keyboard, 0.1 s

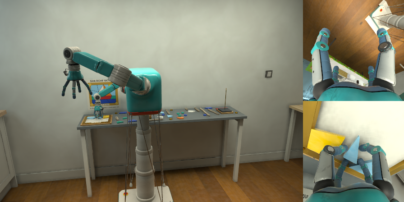R -552 717 2075, 1 100 1, -100 1 4, 39, tips 0 -27 123, 27 0 123, 0 25 123, -28 0 123. L -409 254 1130, 0 100 0, -13 0 99, 126, tips 0 73 123, 73 0 123, 0 -73 123, -73 0 123. Base. Camera 738, -1 26 97, 100 2 0

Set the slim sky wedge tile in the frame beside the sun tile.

R> z3 thumb 0 -1 0 index 1 0 0
